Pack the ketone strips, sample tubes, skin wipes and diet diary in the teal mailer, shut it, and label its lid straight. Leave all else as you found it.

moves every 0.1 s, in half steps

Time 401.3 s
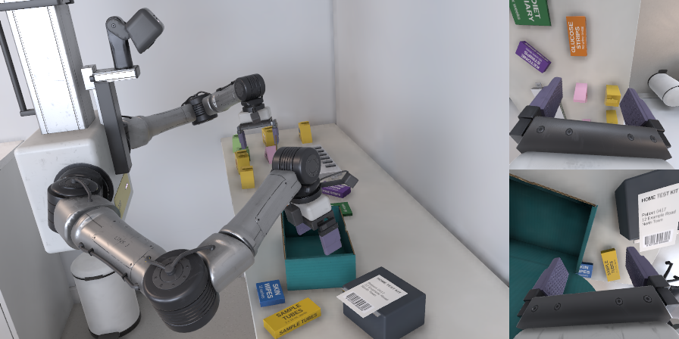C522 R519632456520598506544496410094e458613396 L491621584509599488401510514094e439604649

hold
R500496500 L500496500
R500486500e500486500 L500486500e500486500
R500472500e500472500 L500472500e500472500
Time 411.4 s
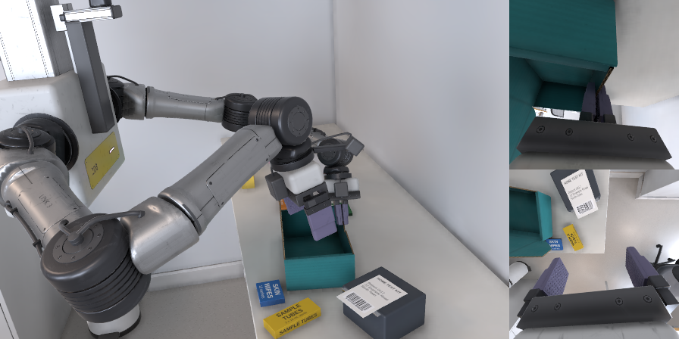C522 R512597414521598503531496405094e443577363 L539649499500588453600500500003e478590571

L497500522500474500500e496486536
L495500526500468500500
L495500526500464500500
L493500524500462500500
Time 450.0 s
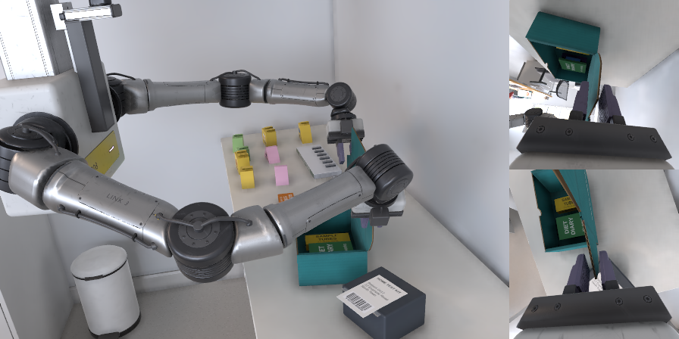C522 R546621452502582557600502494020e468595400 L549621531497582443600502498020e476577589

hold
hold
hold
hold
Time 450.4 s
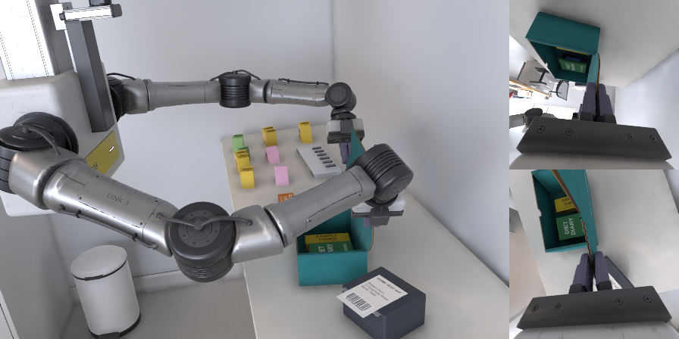C522 R546621453502582558600502494004e469595400 L549621531497582443600502498003e476577589

hold
hold
hold
R496500500500510500500 L496500500500492500505
R490500500500520500505 L492500500500482500500e489490529
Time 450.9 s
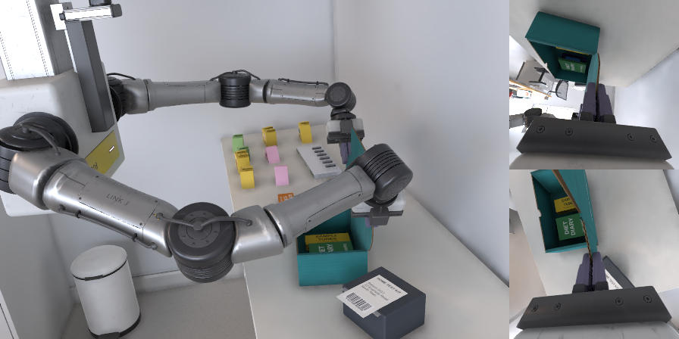C522 R546621453503582557600502492002e468595400 L549621531498582443600502500003e475577590

R486500501500528500500 L486500499500472500500
R484500503500534500500 L484498499500466500500
R484500505500536500500 L484498497500462500500
R482500505502538500500 L484498497500462500500
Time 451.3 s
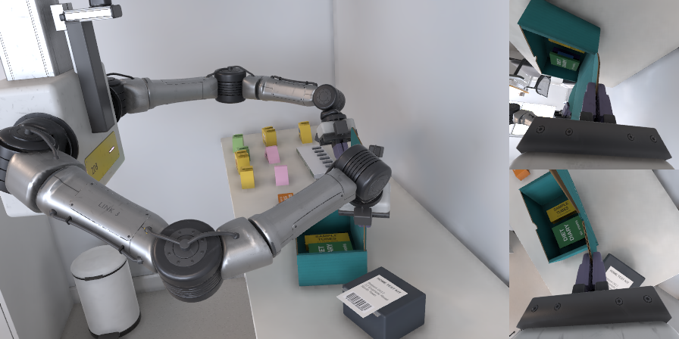C522 R543621453516582555595502469002e463599393 L546621531512582444597501523003e471574599

R484500507502538500500 L486500495500462500500
R484500509500538500500 L486500495498462500500e487476525
R486500509500538500500 L486498493498462500500
R486500511500538500500 L486498491500462502500
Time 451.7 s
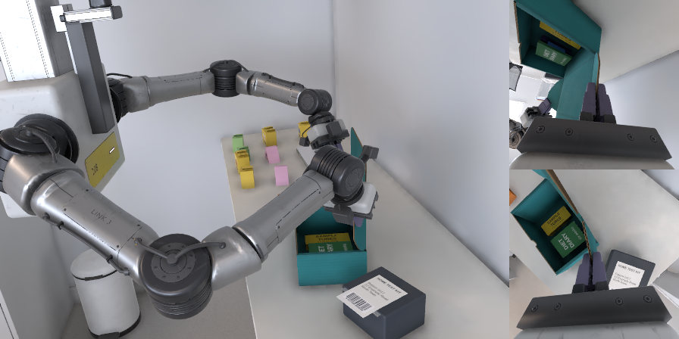C522 R539621455531582548583501444002e459601388 L543621530527582449588501548003e468569605

R488500511500536502500 L488498491500462502500
R488500511500536502500 L487500489500464500500
R489500513500538500500 L487500489500464500500
R489500515500538500500 L489500486500464500500
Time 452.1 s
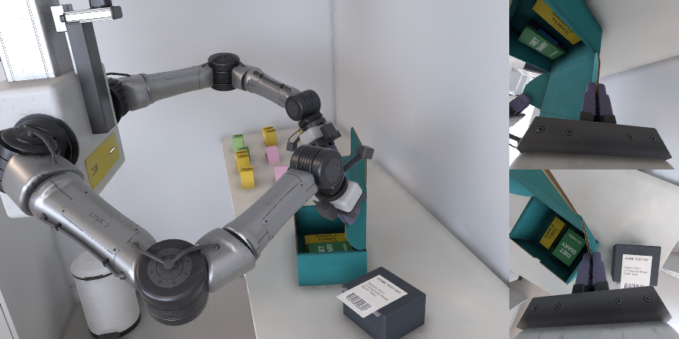C522 R537621457542582539568501426002e458603387 L541621528538582457574501567003e468564606

R491500514500536500500 L489500486500462500500e507480488
R493500514500536500500 L491500486500462502500e511482481
R493500516500538500500 L491498484500464502500
R493500516500536500500 L493500484500464500500
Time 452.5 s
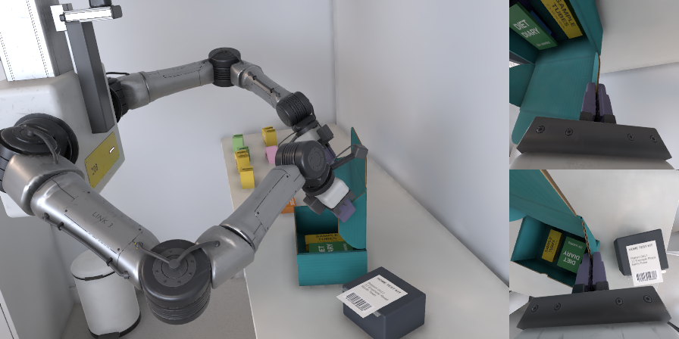C522 R535620460552582524542501409002e459604390 L538620525549582471550501587003e469561603

R493500516500536500500 L491500484500462500500
R493502516500536500500 L491502482500462500500
R493504516500536498500 L491502484500464498500
R491506516498534498500 L489504484500466498500e517500469
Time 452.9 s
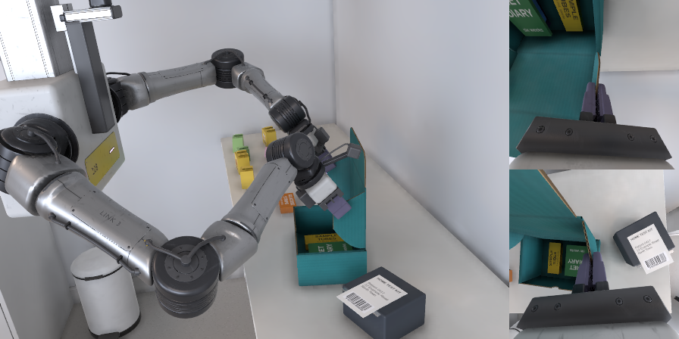C522 R534621463557581510516500401002e461606395 L536621522556581486525500597003e472561598

R487508517500532498500e506520534 L485506485500468498500
R483512515500530498500 L483510487500472498500
R479516513502524496500 L479514489498478498500
R474520509502518496500e498506504 L476520491498482496500
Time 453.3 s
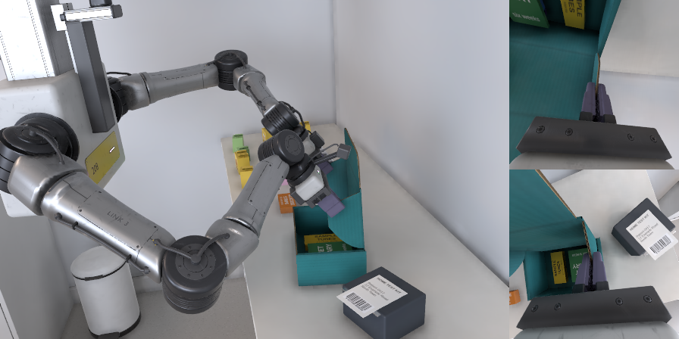C522 R531621466561579498496500400003e462610401 L534621520561579497506500600003e475562593

R470528505502508496505e495498486 L470526495498490496505
R470532501502502496500e489504480 L468530498498498494500
R468538502502498496500 L468536500498502494500
R470542501502498494500 L468540500498502494500
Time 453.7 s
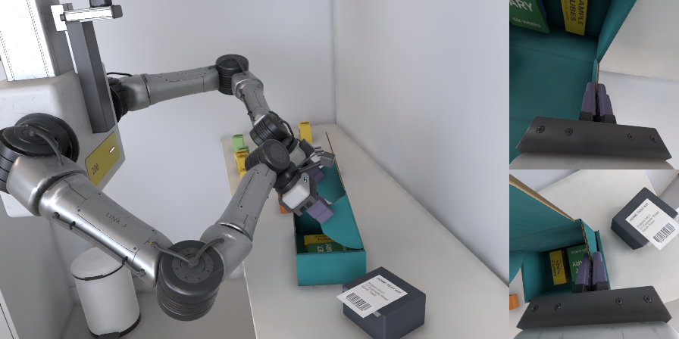C522 R525626467566575495490502401003e460611398 L528626519567575499499502600003e474566594

R472544501502498494500 L472542499498502494500
R478540501502498494500 L476540499498502496500
R484534501 L484534499500502496500e500518498
R490526500500498498515 L488526499500502498500
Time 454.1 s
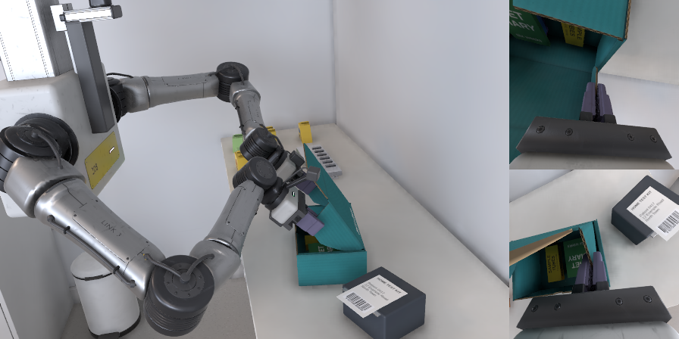C522 R520633467571571495490503401003e455616396 L523633519571570498500503600003e474571595

R496516500500498500500
L498510500
hold
hold
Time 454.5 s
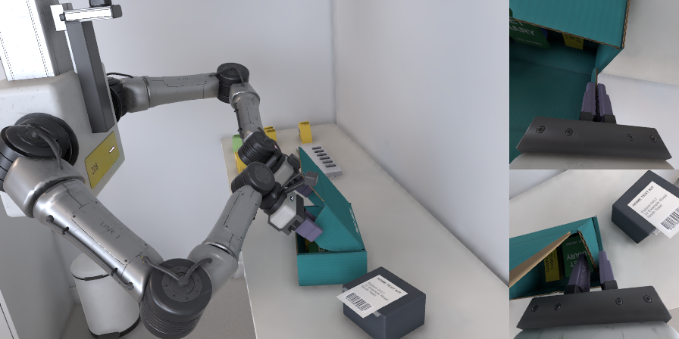C522 R520635467571570496491503400017e455617396 L522634519572570498500503600003e474572595

hold
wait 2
R484484499500500500504 L500506500500500502490
R470468499500498500520
R470450491498490500500
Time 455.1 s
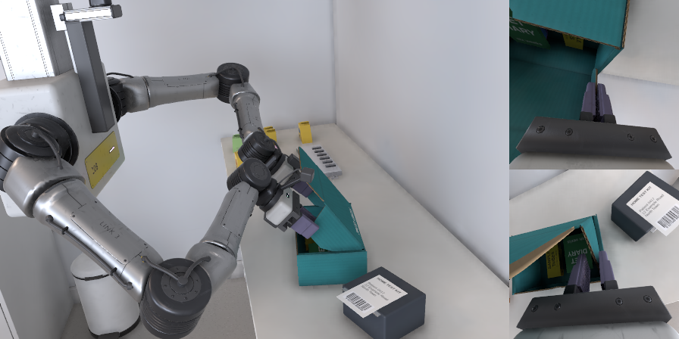C522 R517631467571571496492503400022e454616395 L522634519572570497500503600003e474572595

R479442485496482498529
R497450478494474496500
R509468480492466494515
R513486483492464490500
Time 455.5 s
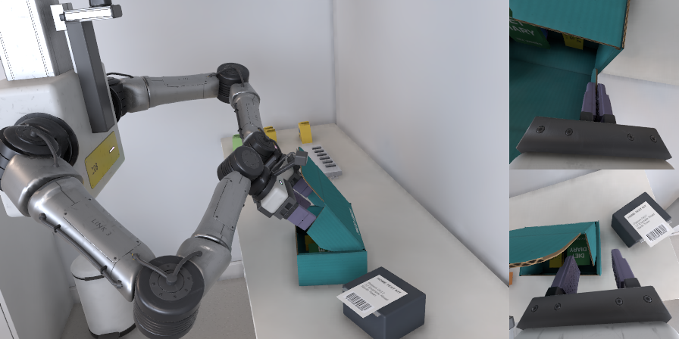C522 R515622464572569506510499400055e453610387 L522634519572570497500503600003e474572595

R508496490489464488504
R504502494489464486500
R504502496489464486504
R504502494489466486500
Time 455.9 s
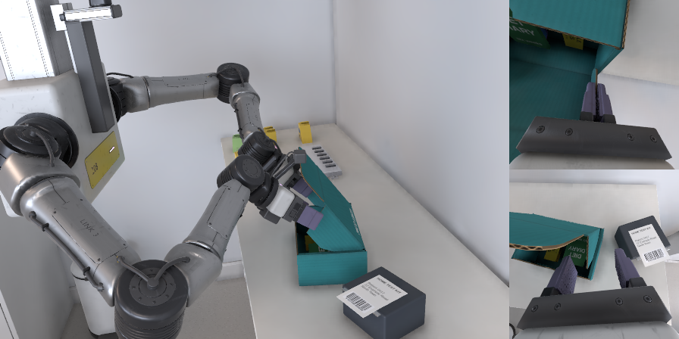C522 R516621462575563520534489407063e449606379 L522634519572570497500503600003e474572595

R504502494489464486504e484474467
R504504494489464486500
R504504494489464486504
R504504496489466486500
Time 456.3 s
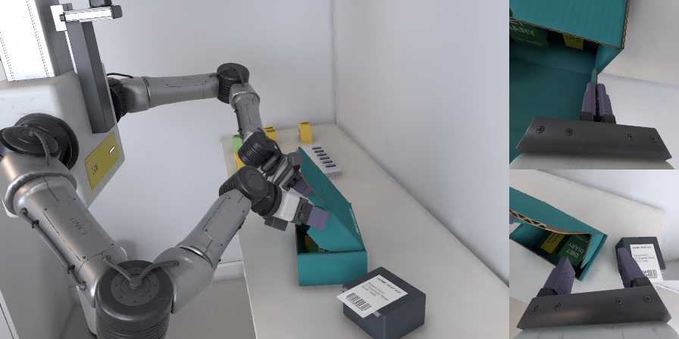C522 R517622461574558535556477420071e446602373 L522634519572570497500503600003e474572595

R504504496489464488504
R504504496489464488500
R504504496491464486505
R504506498491464486500
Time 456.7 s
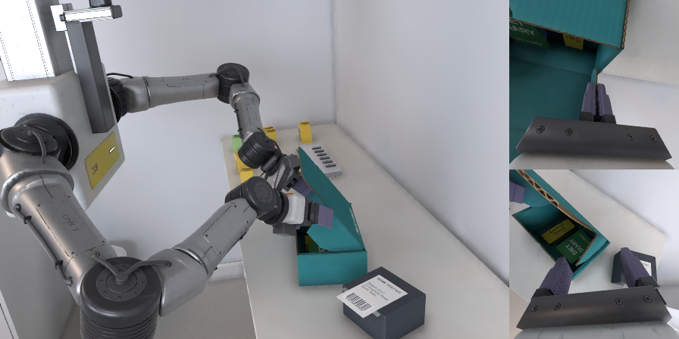C522 R518623460568555549571466439080e443597369 L522634519572570497500503600003e474572595

R504506496489464488504
R506506496489464488500e506460490
R506508498489464488504
R506508498489464486500e514450495
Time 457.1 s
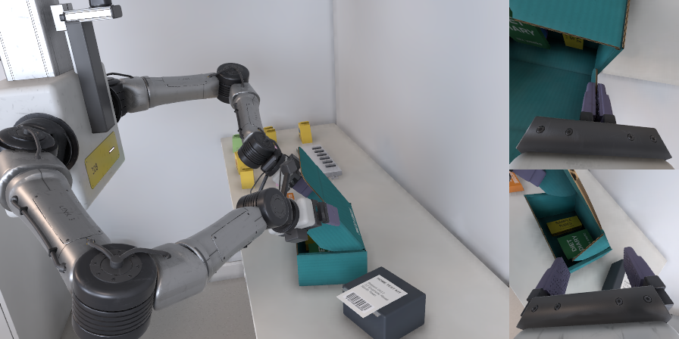C522 R519624460559554560580457459087e444589366 L522634519572570497500503600003e474572595

R504508496491464488504
R504508496491466488500
R504506498491468488500
R507508514492472490500
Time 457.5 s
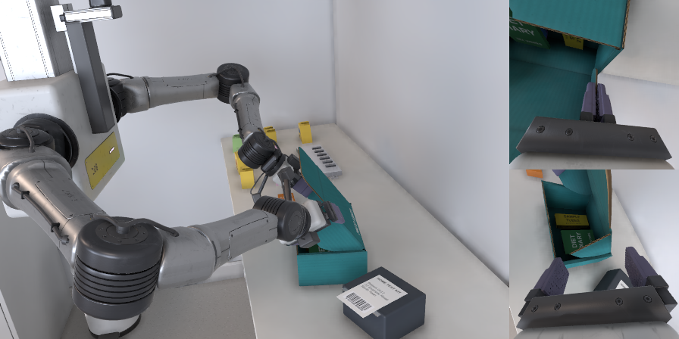C522 R520626459546553571583447486092e448579367 L522634519572570498500503600003e474572595

R510512532494480492500
R512520545496488496500
R518528545
R520528537e530510535
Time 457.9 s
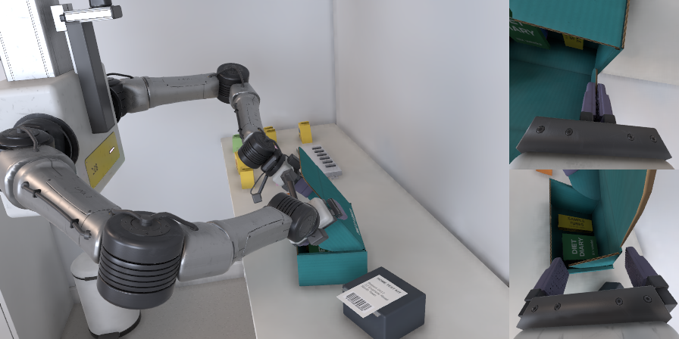C522 R523630467541554574582444496092e454582373 L522634519572570497500503600003e474572595

R515522529 L500506500500500504500
R509512518
R504506508
hold
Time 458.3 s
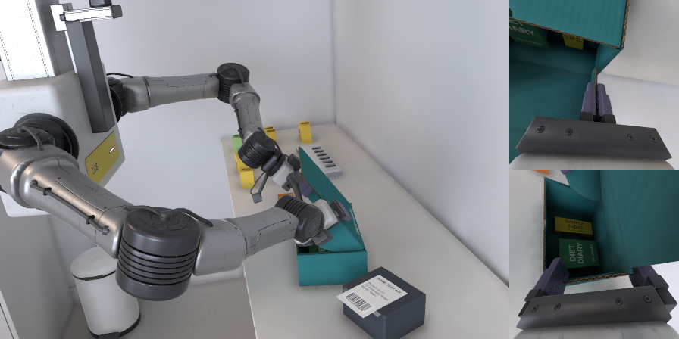C522 R526633472541554574582444496092e457583377 L522634519572570498500503600003e474572595

R500500498500500500460 L498506500500500504516
R498500500500500500460
R498500500500500500460
hold
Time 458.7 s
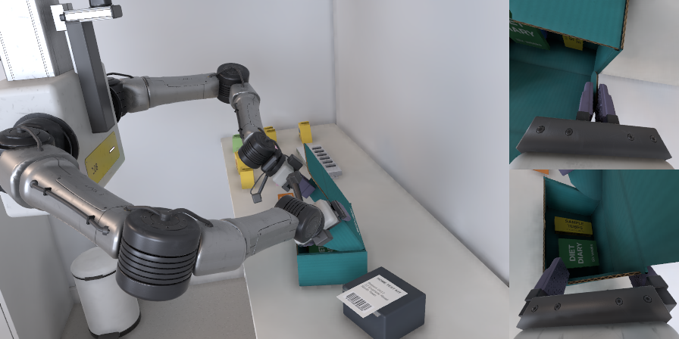C522 R526633471541554574582443496086e457583377 L522635519571570498500503600013e474572595

hold
R500502500500500500460
R500502500500500500490
R500502498500500500490
R500502498500500500490
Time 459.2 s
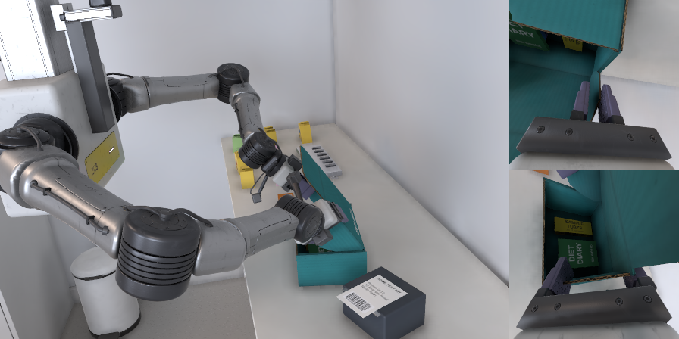C522 R526633471541554574582443496075e457583377 L522635519570571498500503600019e474572595

hold
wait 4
L486486501500500500503
L470470501500502500510
L460456502504508502500
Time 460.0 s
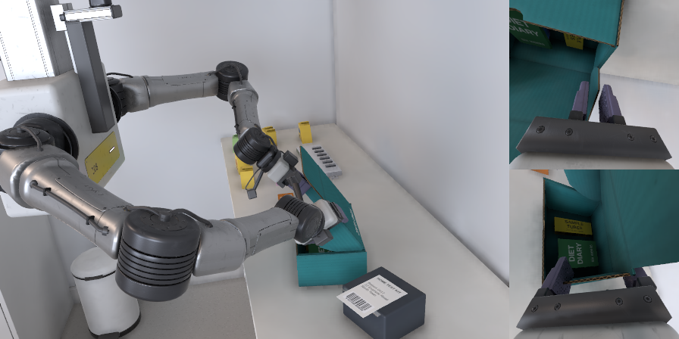C522 R526633471541554574582443496075e457583377 L518631519570571497501503600025e473571596

L458452504508514506511
L470458507512522507500e489454519
L484472511514528509504e487454521
L492476510515532511500e485456521
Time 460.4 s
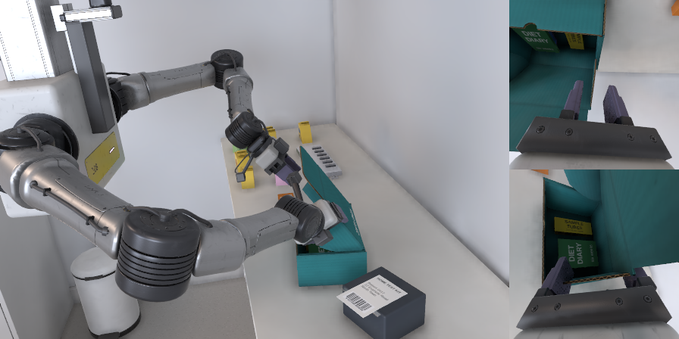C522 R526633471541554574582443496075e457583377 L513623521566575492518494598036e471562601

L492476508517534513504e485458521
L492476510517534511500e485458517
L492474508517532511504
L494472506517532511500
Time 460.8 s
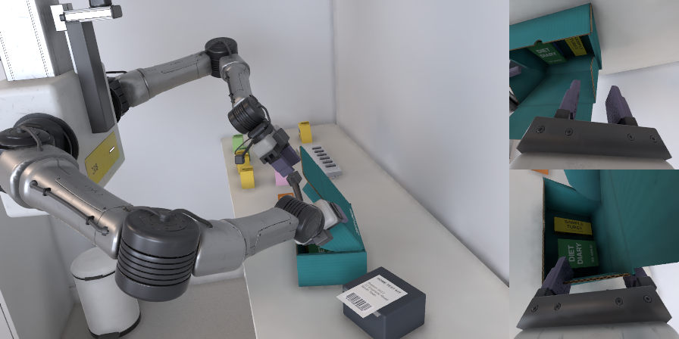C522 R526633471541554574582443495075e457583377 L511617523556582487542485589044e468553604

L500466504515532511505
L504458502515532513500
L506452498517532513505
L508446492517534511500
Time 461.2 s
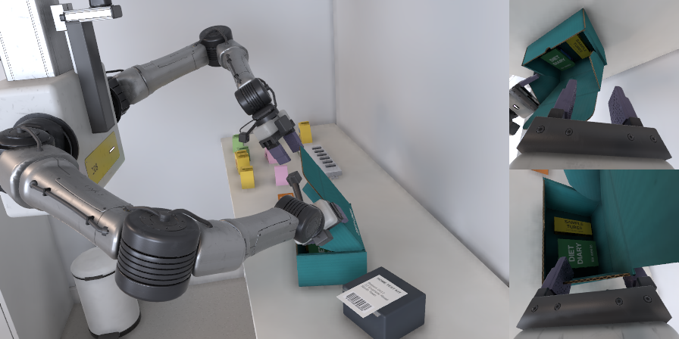C522 R526633471541554574582443495075e457583377 L512608523545588484563480575054e466545604

L511442487515534511504e497454480
L515440485515534511500
L519442481515534511505
L525452479515534513500
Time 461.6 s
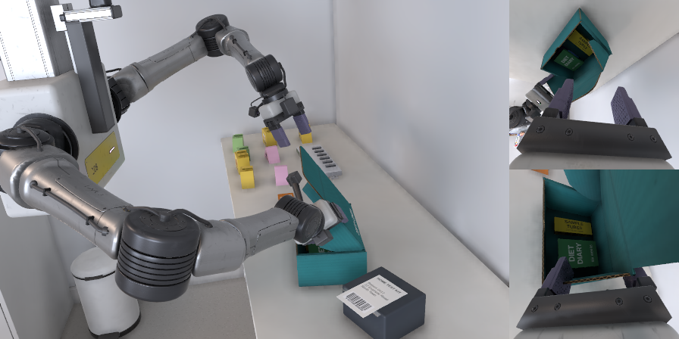C522 R526633471541554574582443496075e457583377 L516596520534593484581480555063e465536600

L529462475517532513505
L535474472517532511500
L537484468515534511504
L542496464515534513500
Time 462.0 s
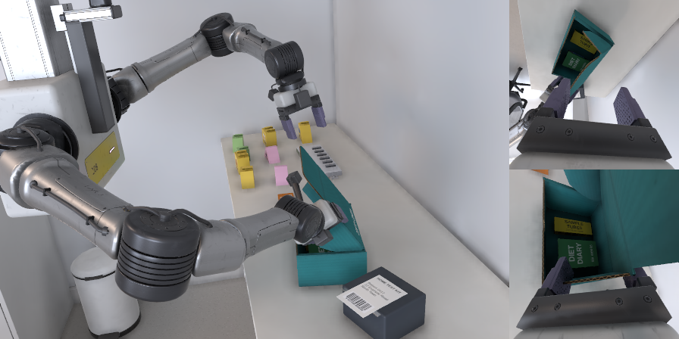C522 R526633471541554574582443496075e457583377 L523591514522597488593483531072e470535590

L544504460515532511504
L546508460515532511500e532514420
L548510460517534511504e530516412
L550512456517532511500e528522405
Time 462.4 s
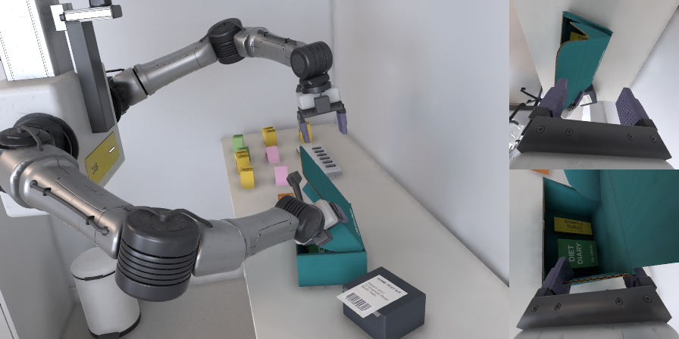C522 R526633471541554574582443495075e457583377 L533593505511599496599489506080e477539573

L544516452514528509500e524528405
L518522453508518506500e515524431
L492526460504508502500e506514464
L477526477e502504492
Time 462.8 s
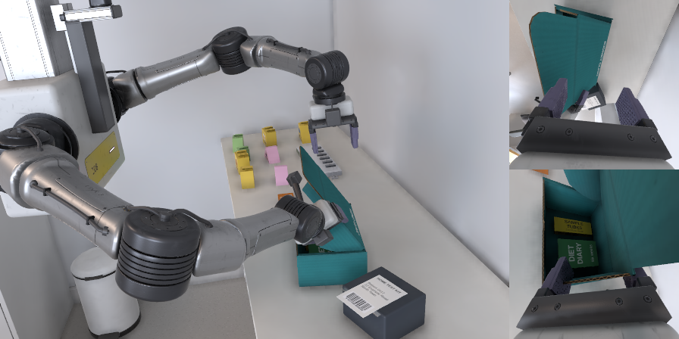C522 R526633471541554574582443496075e457583377 L535597496507600500600493495080e480543559

L474522493
L482512501
hold
hold
hold
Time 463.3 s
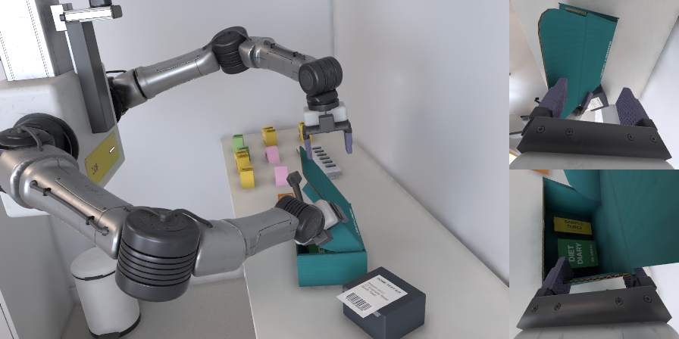C522 R526633471541554574582443496075e457583377 L532599495507600500600493495080e480543560

hold
R502500500500498502500 L490508500
R504498498500498504500 L480514501
R504500498 L474520503500500498500
R502502498500500500500 L474522501
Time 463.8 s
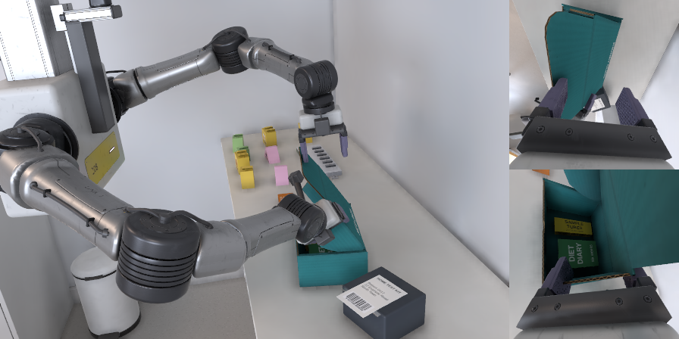C522 R526633471540554574583444497075e457584377 L529601496508600500600492495079e480543562

R500502498500502500500 L470530501500500498500
R500500498500502502500 L468542502
R500498498 L470554501500502498500
R500496498501504512500 L476564501e502516508
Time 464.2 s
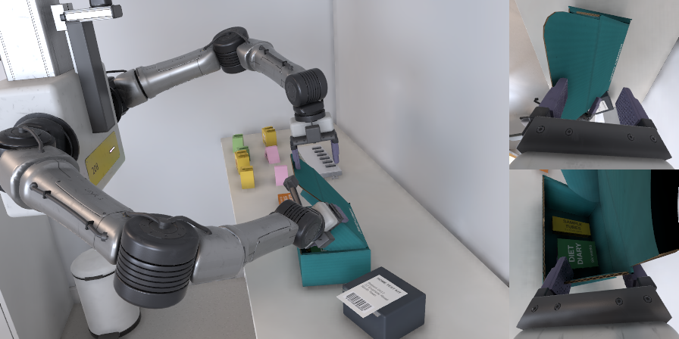C522 R526634471542551575579439497075e456585377 L524607496508600499600492496080e480545566

R500498498 L488562503502500498500e504520500
R500502500498502502500 L500554502502500502500e506528496
R498502498 L506552502500500504500e508532492
R498502498498500500500 L512546499500500504500
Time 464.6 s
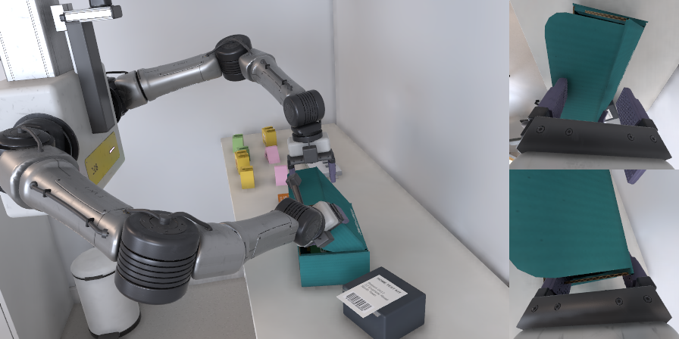C522 R526633471542552574581441496075e457584377 L522618496506600500600493496081e481550565

L518542499500500506500
L522538499500500510500
L526534501501500516500
L526532501501500518500
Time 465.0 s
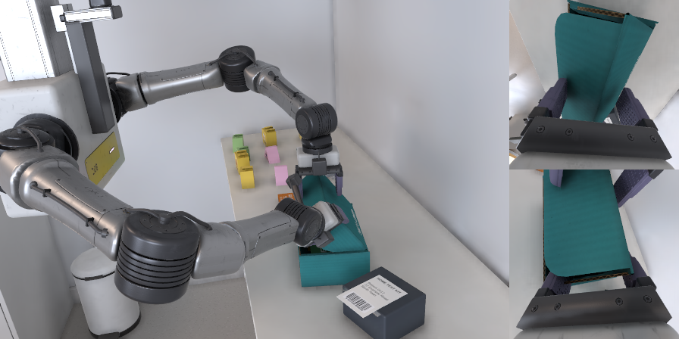C522 R526633471543552574581441495075e457584377 L526626496498600500600502496081e482557560

L524526499501500518500
R496502500 L520522499501500520500
L512518499501500526500
R496502500498498500515 L504514500501500528500
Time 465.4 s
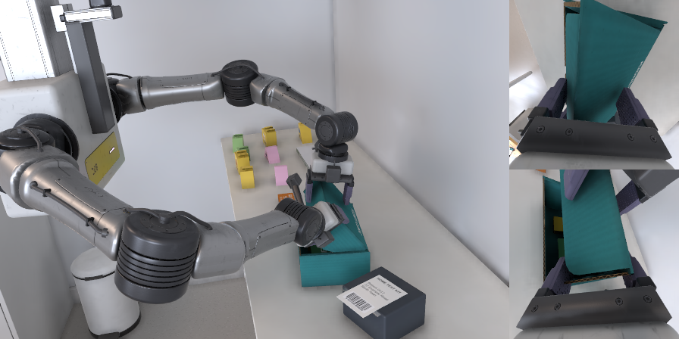C522 R526633471543552574581441495075e457584377 L530630496481598501598519496081e483566552

L500510500501500520500
hold
hold
hold
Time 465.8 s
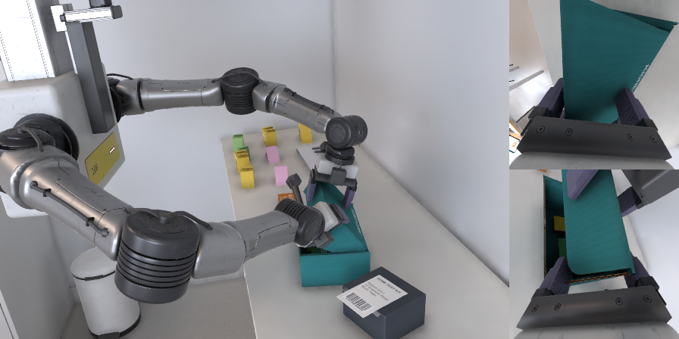C522 R526634471542553574581441496083e457584377 L530631496473596502596527496081e483569548

hold
hold
hold
R491488486
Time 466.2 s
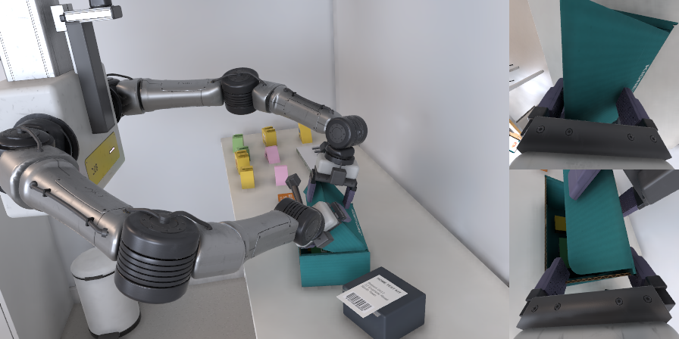C522 R526634471542553574581441496090e457584377 L530631496473596502596527496081e483569548

R482478467
R479476443494500496500 L502504498500498498500
R483482427486500493494 L504504494500498494500
R494494418477500489500e464466460 L500508496499500488500
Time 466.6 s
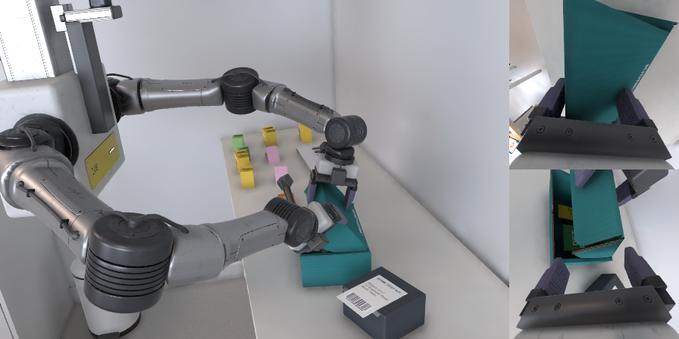C522 R522629458544556570579438500089e450580369 L530631495475597501597525496081e483569548

R504508416471500485488 L494512498499500482500
R510514415467500484500e483486485 L488516501499500478500e500478538
R508518416465500484494e471488475 L486518501501500474500
R508516416465502482500e473486477 L484520501501500470500
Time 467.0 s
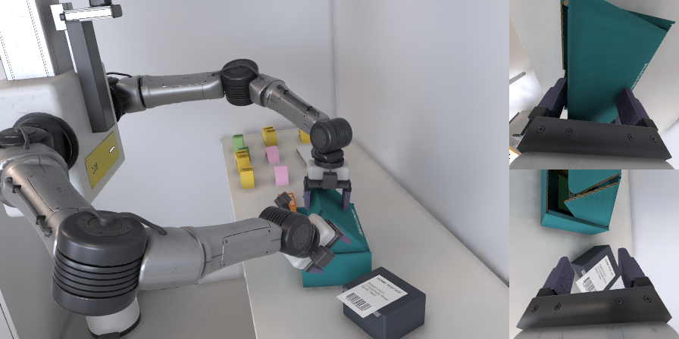C522 R523632443550565557572432514071e444575363 L528634495489599501599511496081e483564555

R510514415467502482495 L482522501498500468500
R510514419469500483500 L482524501498500468500
R508512426471500485500 L484524501500500468500
R505510440475502489500 L486526501500500468500
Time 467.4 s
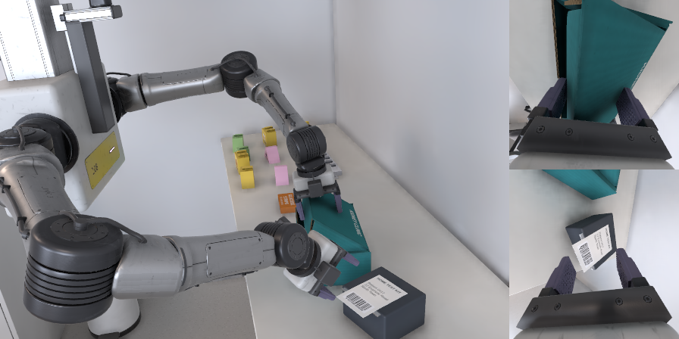C522 R525635424559570540563429531066e438574359 L525639495517599500599483497081e482560561

R504506458484502493500 L486524501499500472513
R503504480492500496500 L486518501500502492500e500496500
R500502494496500498497 L488514501501500512500e500506498
R500500500 L488512501501500524500e502520496
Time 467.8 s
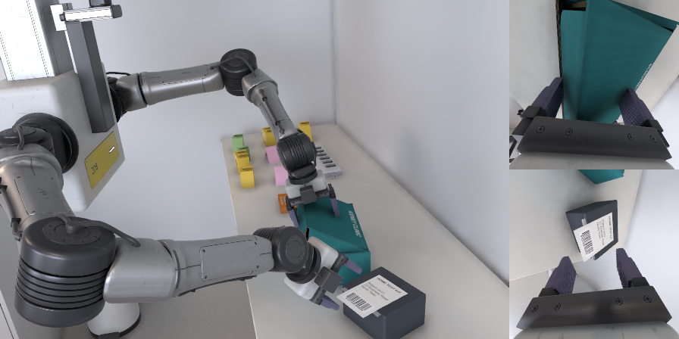C522 R526635420561571535561429535066e436574358 L523641495522597499597478496091e482559562

L488512501501500528500e502522494
R500500500 L486514501502500532500
L484516501501500530500
L486516501499500526500
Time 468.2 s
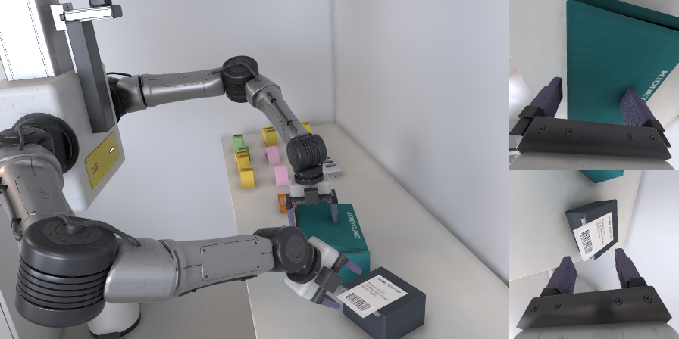C522 R526635420562571535561429535063e436574358 L520643496502600500600498496094e483563561

L492514498499500520500
L496516500501500512500
L498516500
L498514500
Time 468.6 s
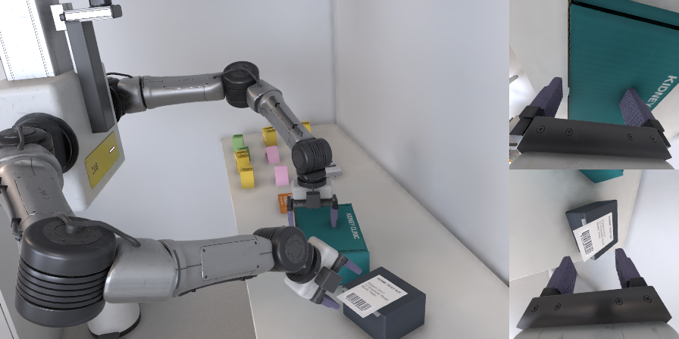C522 R526635420561571535561429535063e436574358 L520646496496600500600504496094e483567560

L498510500
hold
hold
R510514506
R521528513
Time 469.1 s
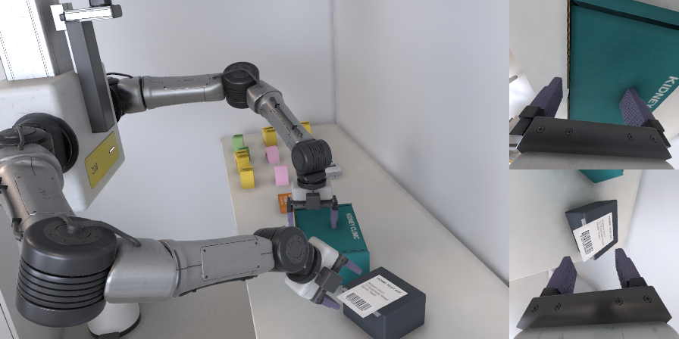C522 R526636420562571535561429535063e437574358 L520646496496600500600504496094e483567560

R529536519
R529536517
R525530515
R519524511
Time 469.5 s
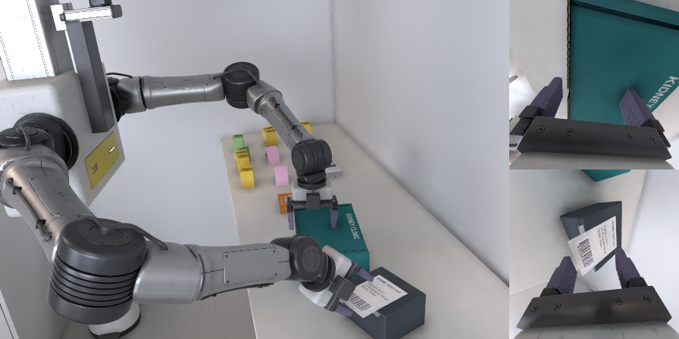C522 R532643424561571535561429535063e443578363 L520646496496600500600504496094e483567560

R510514506
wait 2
R500500500500500500460
R500500500500500500460
R500500500500500500460
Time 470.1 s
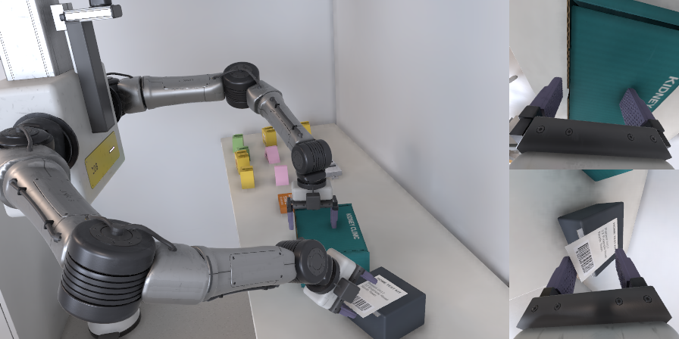C522 R534645425561571535561429535063e445579364 L520646496496600500600504496094e483567560

hold
hold
R498500500500500500460
R500500500500500500460
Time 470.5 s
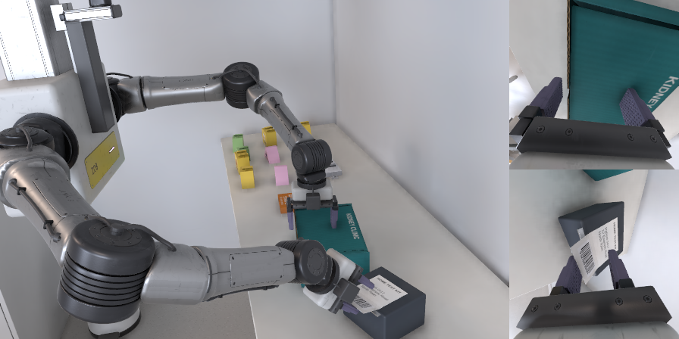C522 R534645424561571535561429535040e445579364 L520646496496600500600504496094e483567560

R500502500500500500460
hold
hold
hold
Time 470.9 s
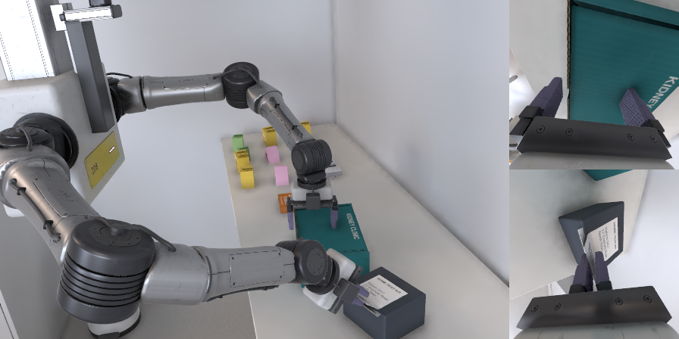C522 R534645424561571535561429535004e445579364 L520646496496600500600504496094e483567560

hold
hold
hold
R502482502 L500484502
